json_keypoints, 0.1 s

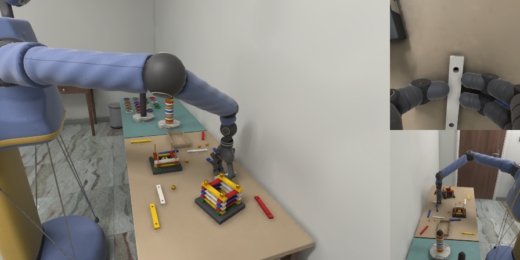R 870 -406 6, 0 0 -100, -7 100 0, 14, tips 0 -19 158, 15 17 160, -15 17 160. Base. Camera 355 -1170 644, 38 84 -40, 92 -39 5
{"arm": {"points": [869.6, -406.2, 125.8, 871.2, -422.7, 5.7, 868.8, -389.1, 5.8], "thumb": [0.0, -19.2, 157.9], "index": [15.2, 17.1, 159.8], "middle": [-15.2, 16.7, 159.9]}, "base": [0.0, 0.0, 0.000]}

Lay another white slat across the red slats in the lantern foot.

{"arm": {"points": [855.4, -390.9, 149.6, 856.3, -400.5, 29.6, 855.0, -380.5, 29.6], "thumb": [0.0, -15.0, 155.7], "index": [15.2, 13.9, 158.2], "middle": [-15.2, 13.0, 158.6]}}
